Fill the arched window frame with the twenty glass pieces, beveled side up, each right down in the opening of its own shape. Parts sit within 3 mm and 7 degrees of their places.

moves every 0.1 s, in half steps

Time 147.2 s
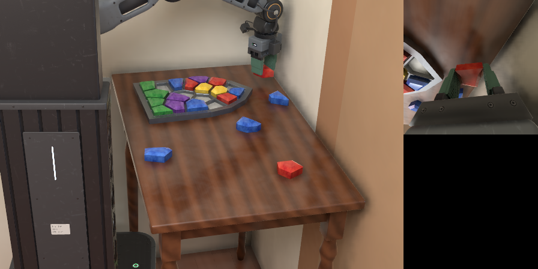C530 R556713720500600500573500569048e485633684

R484448480500518500500
R468466458502540501500
R451486438501560503500
R435496422499576502500
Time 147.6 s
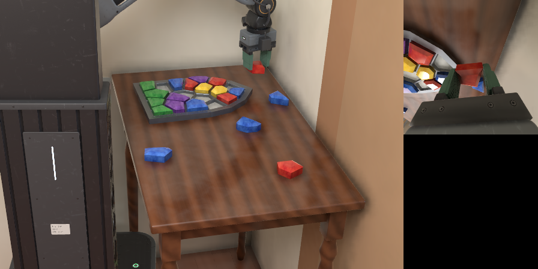C530 R549707711500600500589500546048e480620679

R427498412500586500500
R423498406500590500500
R425500407499590502500
R426506409499590502500
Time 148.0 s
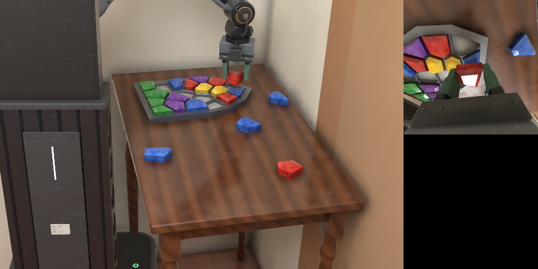C530 R531707689500600500596500473048e470604669

R430510414500586500500
R443518430500568500500
R458524450501550503500
R478520471499530502500
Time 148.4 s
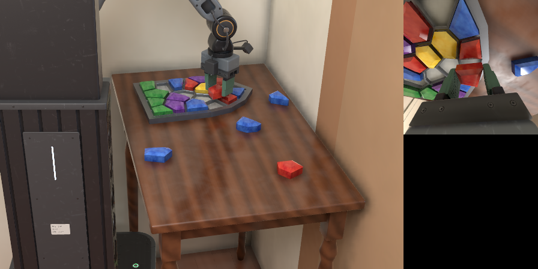C530 R521711676500600500575500434048e464598662

R490510487500512500500
R497504497
R500502500500500500500
hold
hold
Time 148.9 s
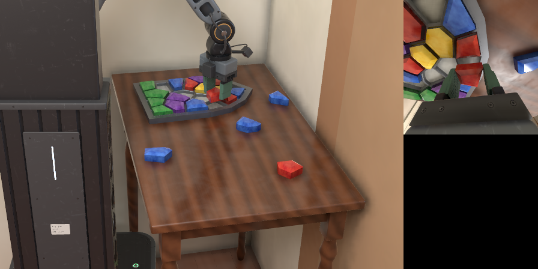C530 R519712675500600500571500430048e464598662

hold
R500504500
R499508502
R501510503
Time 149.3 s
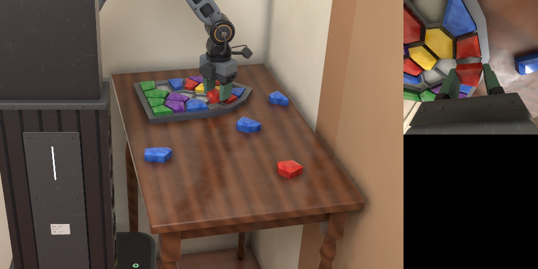C530 R519714675500600500571500430048e465599662

R499510502
R500510500
R500510500
R500510500
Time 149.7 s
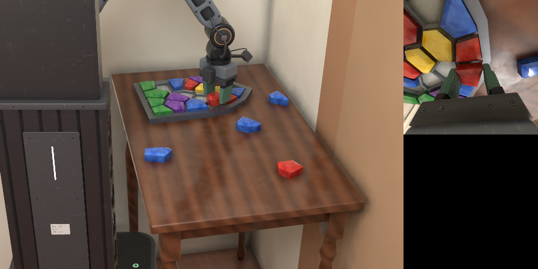C530 R519716675500600500571500430048e466600662

R500510500
R500510500
R500510500
R500508500
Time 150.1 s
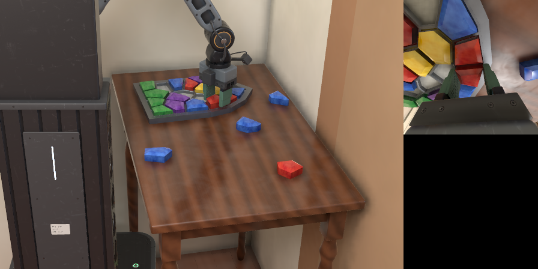C530 R519718675500600500571500430048e468601663

R500508500
R500506500
R500504500500500500510
R500502500500500500505
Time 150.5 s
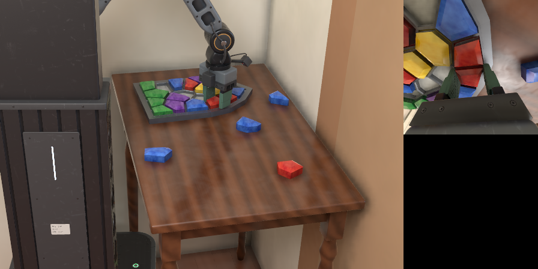C530 R519719675500600500571500430048e469602663

hold
hold
hold
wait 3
R500494500
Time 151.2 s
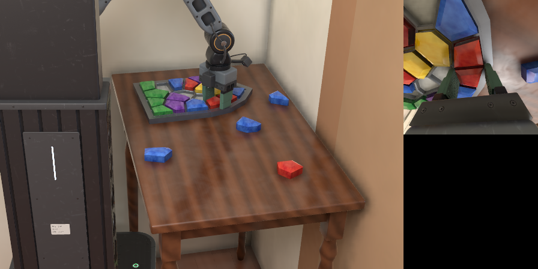C530 R519720675500600500571500430053e469602663

R502484501500500500521
R504470502
R510458502
R535462509
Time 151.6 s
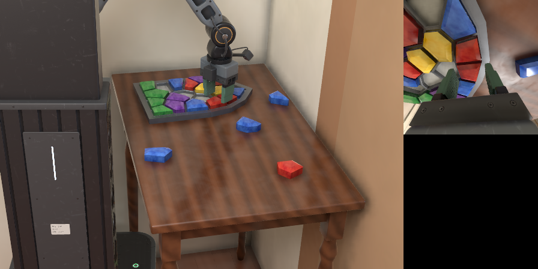C530 R520714675500600500571500430060e466599662

R564474514500502500500
R597488522
R619496527500502500500
R628504531
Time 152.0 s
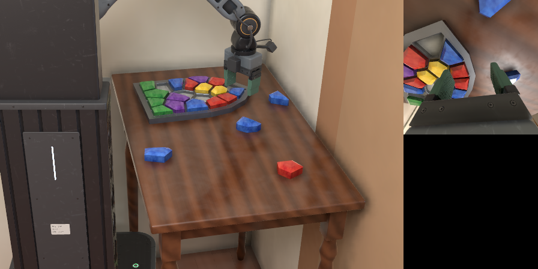C530 R536710679500600500571500429074e474607664

R625510529500502500500
R603518524
R577524518
R544522510
